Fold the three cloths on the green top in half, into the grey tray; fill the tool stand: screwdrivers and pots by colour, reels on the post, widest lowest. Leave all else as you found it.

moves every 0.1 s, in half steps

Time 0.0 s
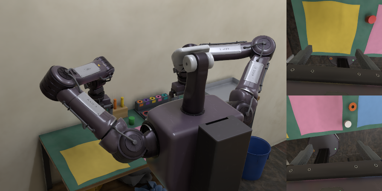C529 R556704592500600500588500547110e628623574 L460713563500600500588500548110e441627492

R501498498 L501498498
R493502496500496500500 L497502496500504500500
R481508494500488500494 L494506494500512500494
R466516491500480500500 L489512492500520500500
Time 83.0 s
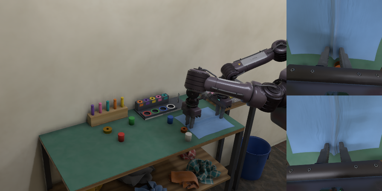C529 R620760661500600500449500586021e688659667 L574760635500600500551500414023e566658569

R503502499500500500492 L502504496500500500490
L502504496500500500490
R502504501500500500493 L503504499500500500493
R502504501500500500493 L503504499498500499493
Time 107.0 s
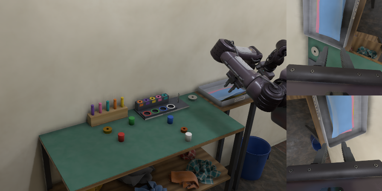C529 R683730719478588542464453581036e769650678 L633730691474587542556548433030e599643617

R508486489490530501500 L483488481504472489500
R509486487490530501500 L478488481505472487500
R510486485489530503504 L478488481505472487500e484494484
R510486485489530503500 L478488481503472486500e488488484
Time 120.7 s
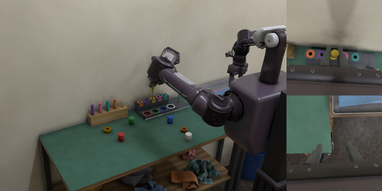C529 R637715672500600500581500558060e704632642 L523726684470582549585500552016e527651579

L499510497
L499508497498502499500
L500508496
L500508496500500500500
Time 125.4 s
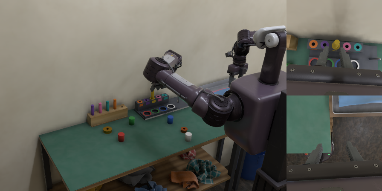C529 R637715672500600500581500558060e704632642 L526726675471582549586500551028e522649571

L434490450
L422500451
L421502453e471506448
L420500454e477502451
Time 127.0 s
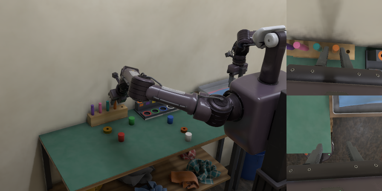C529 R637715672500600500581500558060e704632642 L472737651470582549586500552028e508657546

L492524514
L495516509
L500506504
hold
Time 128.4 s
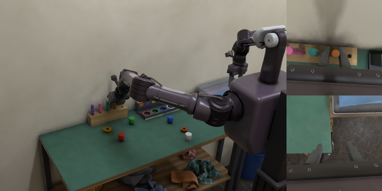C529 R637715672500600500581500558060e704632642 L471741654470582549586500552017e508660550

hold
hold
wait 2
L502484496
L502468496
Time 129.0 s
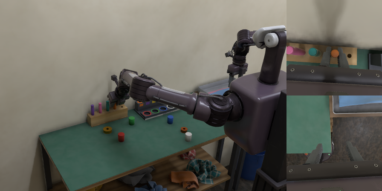C529 R637715672500600500581500558060e704632642 L471740654470582549586500552016e508659550

L501454498e505476503
L501446498e505476503
L503440499e504480500
L504442497e505478503
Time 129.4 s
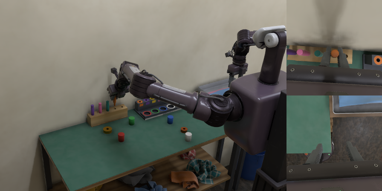C529 R637715672500600500581500558060e704632642 L471729654470582549586500552016e509654548

L511444504
L526448512
L550466525
L571486536
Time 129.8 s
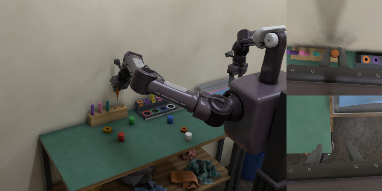C529 R637715672500600500581499558060e704632642 L477719657470582549585500552016e510650549

L582496542
L584498543e523490549
L582498542e526490553
L578498540e527496551
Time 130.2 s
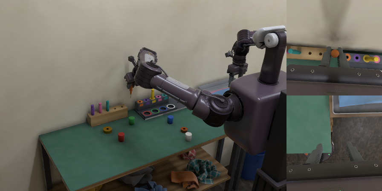C529 R637715672500600500581500558060e704632642 L494719667470582549586500552016e515648559

L567510532e523506546
L547520523e518510535
L523520512
L506518501
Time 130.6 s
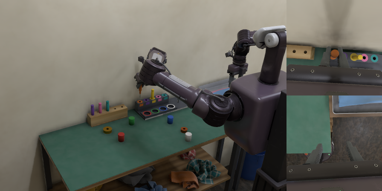C529 R637715672500600500581500558060e704632642 L505722673470582549585500552016e518649566

L502510496
hold
hold
hold
L499500497
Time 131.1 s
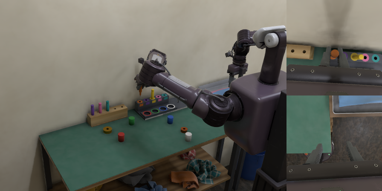C529 R637715672500600500581500558060e704632642 L505724673470582549586500552016e518650566

L499504497
L499508497
L499510497
L501510498
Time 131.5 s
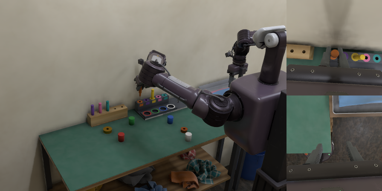C529 R637715672500600500581500558060e704632642 L505726673470582549586500552016e518651566

L501510498
L501510498
L499510497
L499508497
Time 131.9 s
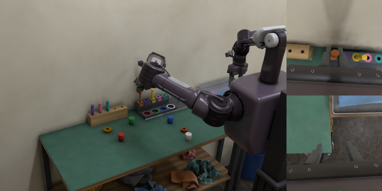C529 R637715672500600500581500558060e704632642 L505728673470582549586500552016e517652567

L501508498
L502510496
L502510496
L501510498
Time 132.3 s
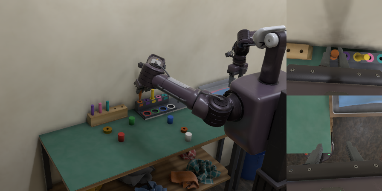C529 R637715672500600500581500558060e704632642 L505731673470582549586500552016e517653567

L501508498
L501508498
L502510496
L500510496
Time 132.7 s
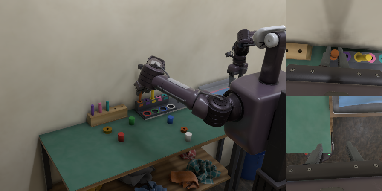C529 R637715672500600500581500558060e704632642 L505733673470582549586500552016e517655567

L499510497
L501510498
L501510498e505502507
L501508498
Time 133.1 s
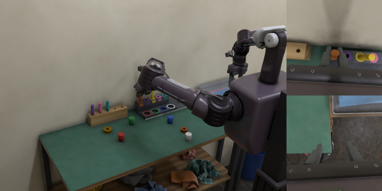C529 R637715672500600500581500558060e704632642 L505736673470582549586500552016e517655568

L501508498
L501510498
L501508498
L499506497
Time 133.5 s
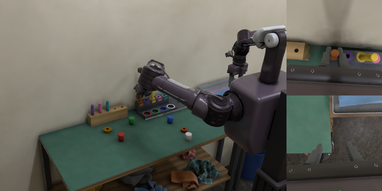C529 R637715672500600500581500558060e704632642 L505738673470582549586500552016e517656568

L500504496
L500502496
hold
hold
L501498498500500500512
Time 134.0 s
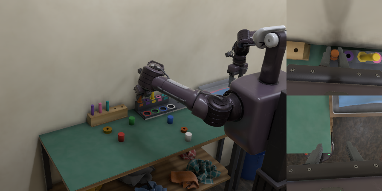C529 R637715672500600500581500558060e704632642 L505739673470582549586500552016e517657568

hold
hold
hold
hold
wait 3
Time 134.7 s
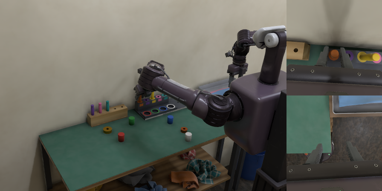C529 R637715672500600500581500558060e704632642 L505739673470582549586500552028e517657568

L505488491
L509476484
L512464477
L515456472
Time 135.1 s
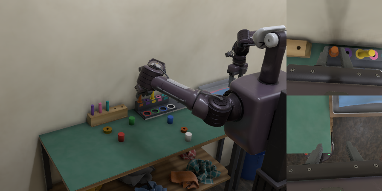C529 R637715672500600500581500558060e704632642 L507735670470582549586500552028e516655565

L514454469e493476476
L509456466e492478473
L485466460e486488463
L455476453e481494451
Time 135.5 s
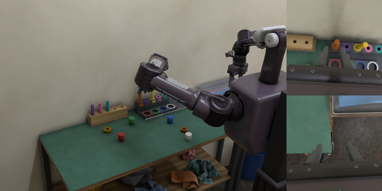C529 R637715672500600500581500558060e704632642 L507726663470582549586500552028e513650557

L434490450e480500448
L424500452e481508451
L419504452e483512452
L420502454e486512454
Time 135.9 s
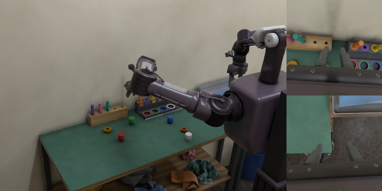C529 R637715672500600500581500558060e704632642 L491725652470582549586500552028e509651545

L420502454502500501500e489512458
L422502455e491514463
L423508458e493516476
L431516467e497510489
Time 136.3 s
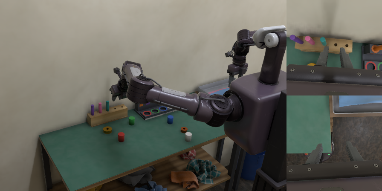C529 R637715672500600500581500558060e704632642 L473726643470582550586500552028e507654535

L450524487
L473528508
L486532517
L489534521
